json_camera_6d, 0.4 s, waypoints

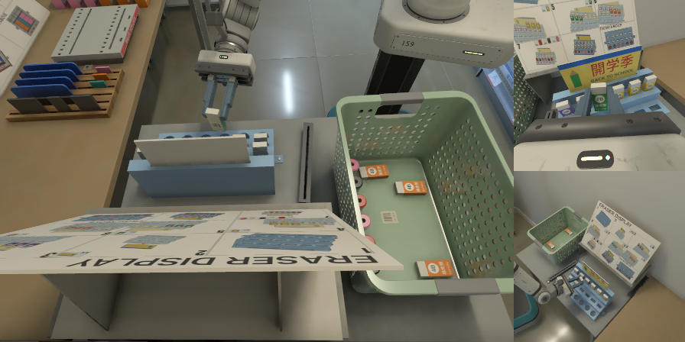R -82 -117 589, -20 97 -16, -96 -17 22, 26. Camera 1427, -7 -50 -86
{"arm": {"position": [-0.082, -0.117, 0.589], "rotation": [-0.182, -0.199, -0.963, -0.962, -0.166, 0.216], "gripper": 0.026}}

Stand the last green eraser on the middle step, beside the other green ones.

{"arm": {"position": [-0.091, -0.098, 0.635], "rotation": [-0.086, -0.298, -0.951, -0.996, 0.008, 0.088], "gripper": 0.000}}
